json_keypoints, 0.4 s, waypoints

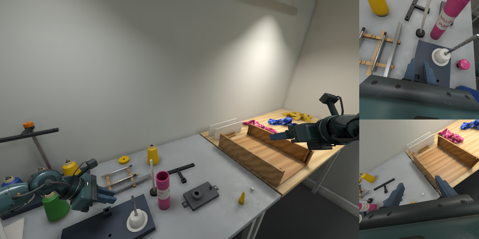R 485 -401 316, 79 0 -61, -1 -100 0, 80. L 484 208 94, 28 -60 -75, -90 -43 1, 20. Base. Head -5 24. Camera 121 -8 559, 91 -8 -41, -9 -100 0
{"right": {"points": [389.5, -400.4, 389.3, 485.1, -350.6, 316.6, 484.5, -450.6, 316.1]}, "left": {"points": [450.9, 280.6, 184.0, 466.0, 199.8, 94.3, 501.9, 216.7, 93.9]}, "base": [0.0, 0.0, 0.000], "head": [-0.090, 0.424]}

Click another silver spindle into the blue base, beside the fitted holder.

{"right": {"points": [389.5, -400.3, 389.4, 485.1, -350.6, 316.7, 484.5, -450.6, 316.3]}, "left": {"points": [562.8, 344.8, 173.7, 576.0, 277.6, 73.2, 611.0, 296.2, 73.2]}, "base": [-0.1, 0.0, 0.000]}
